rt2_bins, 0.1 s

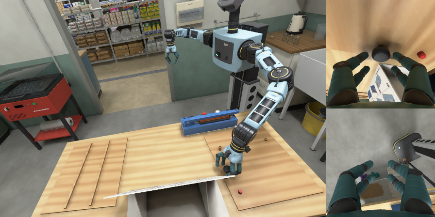R 363 -339 237, 0 0 -100, -87 50 0, 30, tips 19 -23 131, 19 23 131, -19 24 131, -19 -24 131. L 517 595 41, 34 0 -94, 0 100 0, 51, tips 18 34 131, 19 -34 131, -19 -34 131, -19 34 131. Base. Camera 851 947 770, -20 -78 -60, -93 35 -14

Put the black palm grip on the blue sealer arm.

0 128 128 128 128 128 128 187 128 128 128 128 128 128 128 128 128 128 128 128 128 128 128 128 128 128 156 128 123 128 128 133 128 128 133 128 128 123 128 128 128 128
